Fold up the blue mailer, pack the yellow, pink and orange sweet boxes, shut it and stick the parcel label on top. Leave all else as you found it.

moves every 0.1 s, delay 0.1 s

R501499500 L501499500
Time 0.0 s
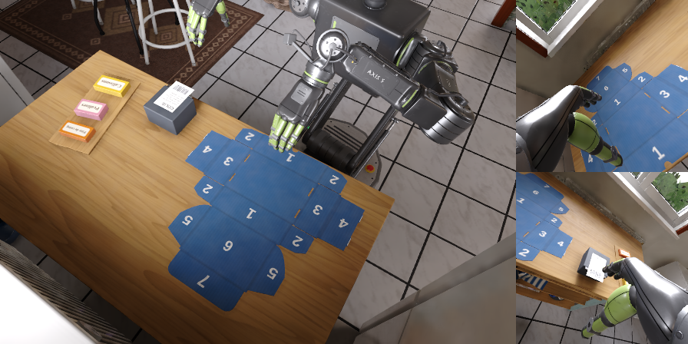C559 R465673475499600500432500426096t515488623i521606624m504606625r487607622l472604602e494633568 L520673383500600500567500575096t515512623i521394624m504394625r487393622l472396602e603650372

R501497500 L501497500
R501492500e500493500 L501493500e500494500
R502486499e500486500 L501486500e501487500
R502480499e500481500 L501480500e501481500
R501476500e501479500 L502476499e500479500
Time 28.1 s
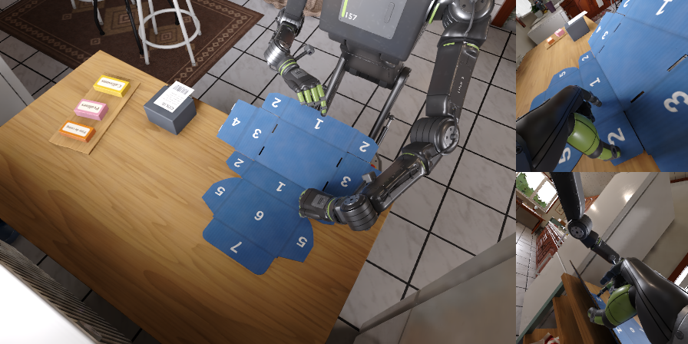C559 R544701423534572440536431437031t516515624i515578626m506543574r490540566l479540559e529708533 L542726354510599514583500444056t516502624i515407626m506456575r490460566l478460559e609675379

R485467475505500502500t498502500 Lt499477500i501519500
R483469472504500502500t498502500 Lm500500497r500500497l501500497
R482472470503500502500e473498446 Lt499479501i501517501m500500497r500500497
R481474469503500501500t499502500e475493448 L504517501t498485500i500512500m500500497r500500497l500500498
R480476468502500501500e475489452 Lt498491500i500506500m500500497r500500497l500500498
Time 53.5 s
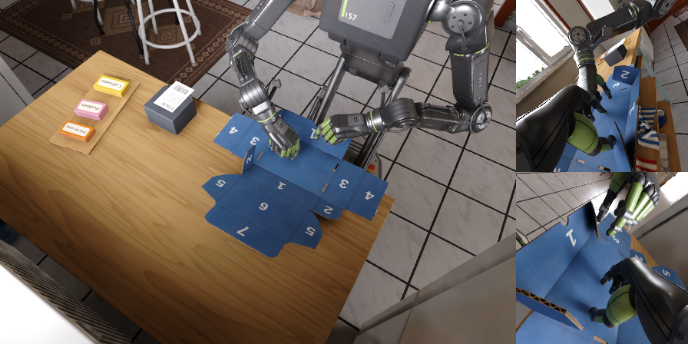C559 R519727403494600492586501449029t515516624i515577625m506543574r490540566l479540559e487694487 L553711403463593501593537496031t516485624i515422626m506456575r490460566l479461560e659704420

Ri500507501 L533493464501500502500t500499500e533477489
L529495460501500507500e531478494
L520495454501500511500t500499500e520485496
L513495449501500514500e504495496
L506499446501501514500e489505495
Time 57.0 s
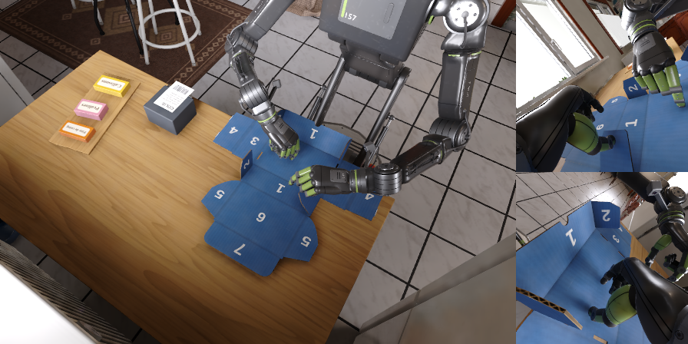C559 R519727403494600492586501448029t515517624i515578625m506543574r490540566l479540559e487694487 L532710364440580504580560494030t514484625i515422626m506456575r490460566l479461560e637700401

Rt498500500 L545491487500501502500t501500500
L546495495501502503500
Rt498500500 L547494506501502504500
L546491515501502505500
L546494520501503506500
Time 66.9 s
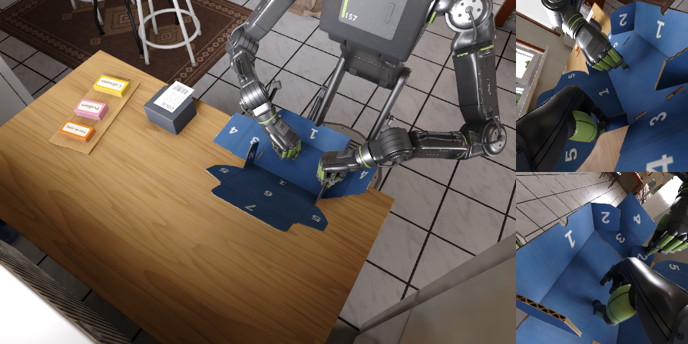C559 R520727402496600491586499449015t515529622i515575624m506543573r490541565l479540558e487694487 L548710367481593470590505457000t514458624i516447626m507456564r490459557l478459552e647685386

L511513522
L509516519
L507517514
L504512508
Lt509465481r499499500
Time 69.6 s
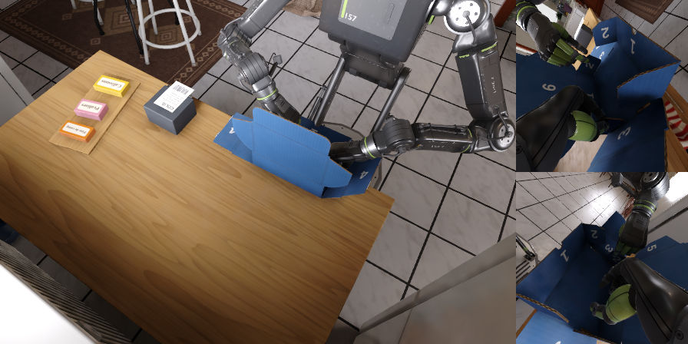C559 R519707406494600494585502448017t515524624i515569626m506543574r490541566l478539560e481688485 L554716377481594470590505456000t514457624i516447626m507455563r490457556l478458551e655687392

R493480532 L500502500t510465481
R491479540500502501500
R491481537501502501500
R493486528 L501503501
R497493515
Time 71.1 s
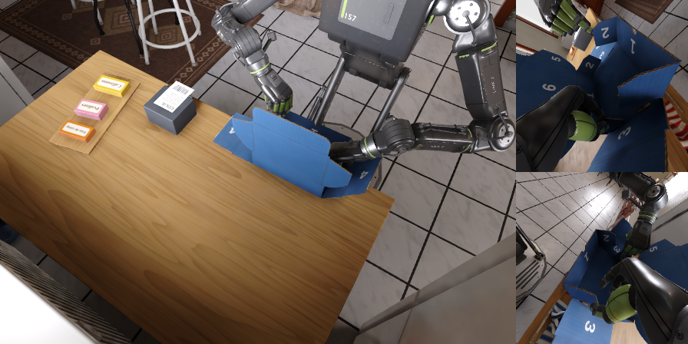C559 R514705425494600492584501445017t515524624i515569626m506543574r490541566l478539560e476686505 L554716377481594470590505456000t514457624i516447626m507455563r490457556l478458551e655687392

R501509500
hold
hold
Rt500503500i500497500
Rt500506500i500495500
Ri500494500
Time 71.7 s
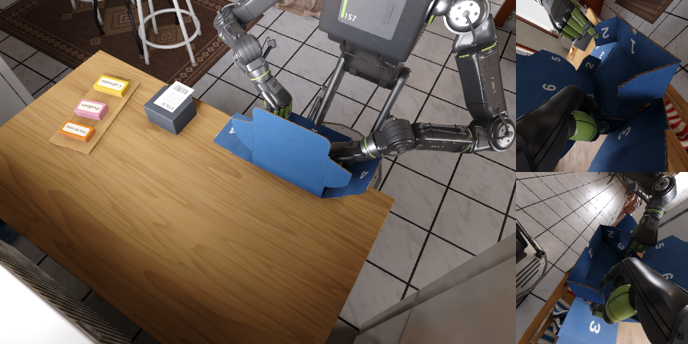C559 R514710425493599492584501445016t515525624i515569626m506543574r490541566l478539560e477687506 L554716377481594470590505456000t514457624i516447626m507455563r490457556l478458551e655687392

Rt499505500i500494500
Rt499504500i500494500
Rt500504500i501494500
Rt500505500i501494500
Rt500505500i501494500
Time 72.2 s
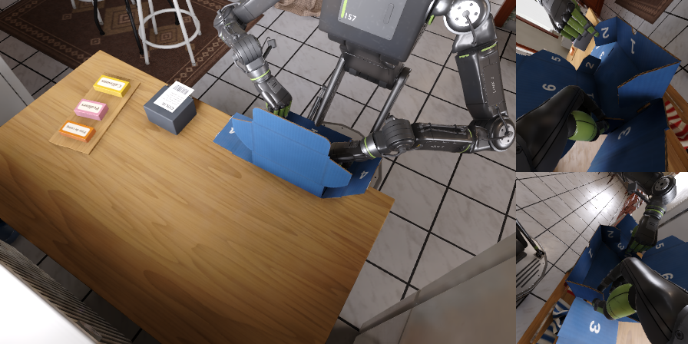C559 R514710425493599492584501445004t515533624i516560626m506543574r490541566l478539560e477687506 L554716377481594470590505456000t514457624i516447626m507455563r490457556l478458551e655687392

Rt500505500i501494500
Rt500505500i500495500
Rt500505500i500496499
Rt500503499i500495499 Lt512466480i509537477
Rt501507497i502491497m500500498r500500498l501500498
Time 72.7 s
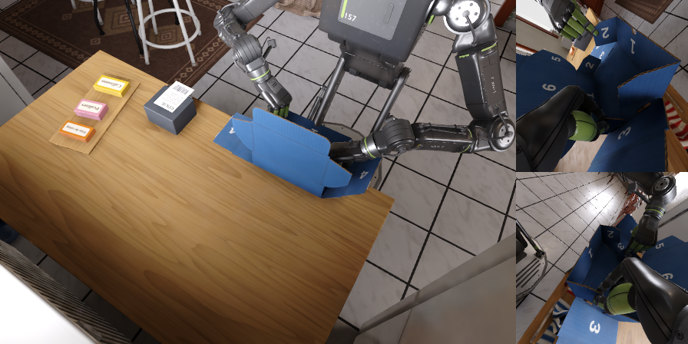C559 R514710425493599492584501445000t515538625i516553626m506543574r490541566l478539560e477687506 L554716377481594470590505456000t514457624i516447626m507455563r490457556l478458551e655687392

Rt501511496i502486495m500500497r500500497
Rt502513495i502489496m500500497l501500497
Rt501513495i501491497m500500497r500500497
R500499500m500500497r500500497l500500498
R496501495502500498500m500500497r500500497l500500498
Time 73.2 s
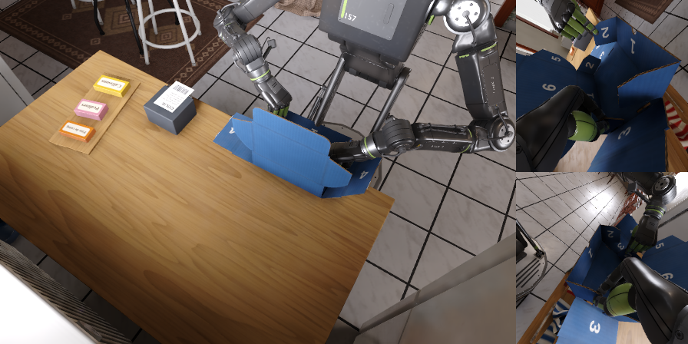C559 R514710425493599492583501445000t515537625i517550625m506543570r490540562l479539556e477687506 L554716377481594470590505456000t515457624i516447626m507455563r490457556l478458551e655687392

R490504488505500496500
R486508485508500495500m500500497r500500497l500501498
R485511485510500493500 L500503501
R485512487512500492500m500500497r500501497l500501498
R486513489513500492500
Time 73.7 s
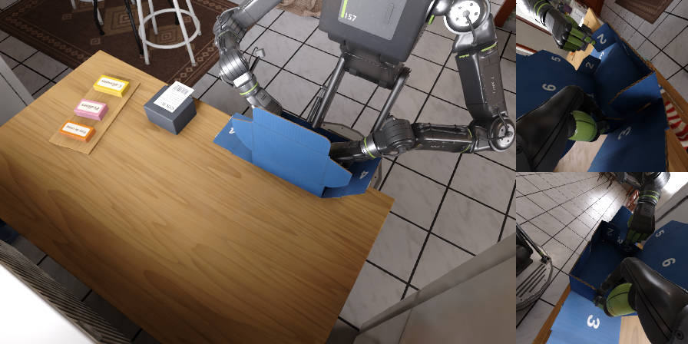C559 R508714419503600506583501445000t515537624i517550625m507543566r490540558l479540553e477687498 L554716377481594470590505456000t515457624i516447626m507455563r490457556l478458551e655687392

R489513492510500494500m500501498l500501498
R494512496506500496500r499501499
R498508499
hold
hold
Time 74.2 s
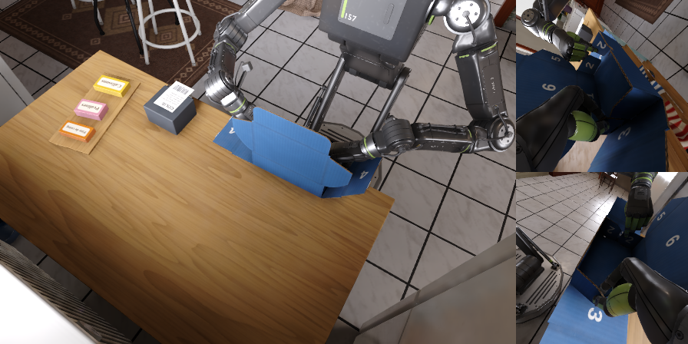C559 R504719416512598519583501445000t516537624i517551625m507544563r490542556l478542551e478687490 L554716377481594470590505456000t515457624i516447626m507455563r490457556l478458551e655687392

hold
R501503502t500512496i502492497m500501499r500501500
R501505502t499511496
R501506502i501493497
R501507503t499511497
Ri501495498
R500506502i501495498
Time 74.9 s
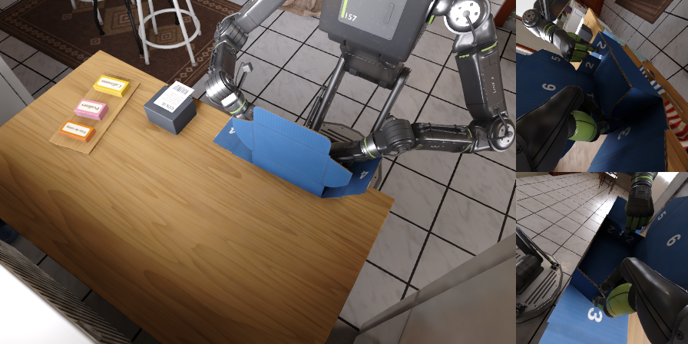C559 R504720416512598518583501445000t516536624i517550625m506545562r490543556l478542551e479687490 L554716377481594470590505456000t515457624i516447626m507455563r490457556l478458551e655687392

R500506502
R500506502
R500506502
hold
L500503500t512466481
hold
R500506502 L500504500t510471485i507532482
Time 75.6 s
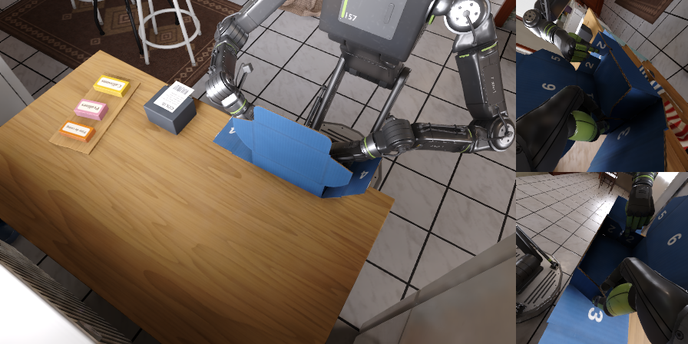C559 R504720416511598518583500445000t516536625i517550625m506545562r490543556l478542551e479687490 L554717377481594470590505456000t515458624i516447626m507455563r490457556l478458551e655688392

R500507502 L500502500t505487495i503514494
L500500500t500501500i500499500
R500507502 Lt500503500i499497500
Lt500504500i499496500
Lt500514500i498487499m500502503r500502503l501502502
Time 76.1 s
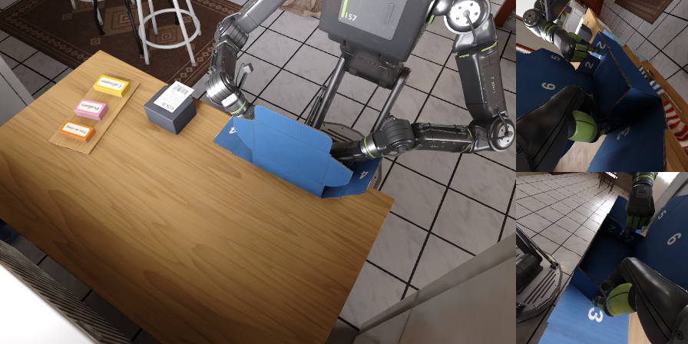C559 R504720416511598517583500445000t516536625i517550625m506545562r490543556l478542551e479687490 L554717378481594471590505456000t515460624i516444626m507455563r490457556l478458551e655687392

L500498500t500517500i498484499m500503505r501503504l500501502
R500508502t498511496i501496498 L500487500t500513500i499489500m500501507r500502506l500501504
L499472500t500506500i500496500l500501503
Rt500510497i501493498 L499459500t500501500m499499505l501502504
L500452499m499499503r500500502l501501504
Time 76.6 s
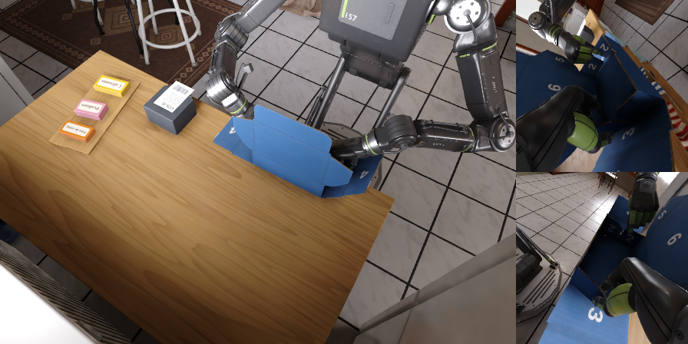C559 R504720416511598517583500445000t516536625i517550625m506545562r490543556l478541551e479687491 L554709378481594471590505456019t515477624i515429625m507457570r490460562l478460555e653684388

L507453496503500502500m500500502r500500502l501501503
L515459493507501506500m500500502r500500502
R500507502 L522472490511503508500r500500502l500500501
L527484488513503510500
L529491487514503511500
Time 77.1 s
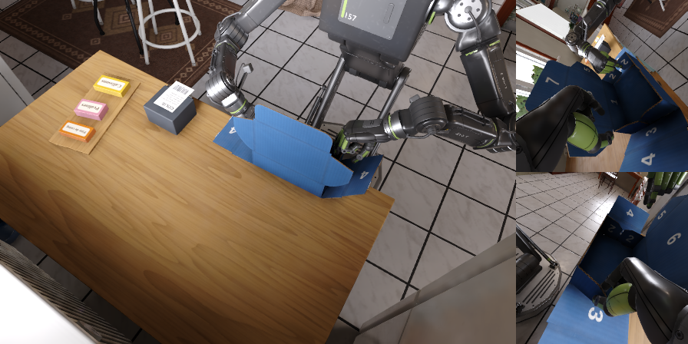C559 R504721416511598517583500445000t516537624i517551625m506545562r490543556l478541551e479687491 L561688375472594482588518455019t515477624i515429625m506457574r490460565l479461559e662677386

L529492487514503512500e527500517
L528493487514503512500
L528496487514503511500
L527506487514503511500
R500508502 L526518488514504511500
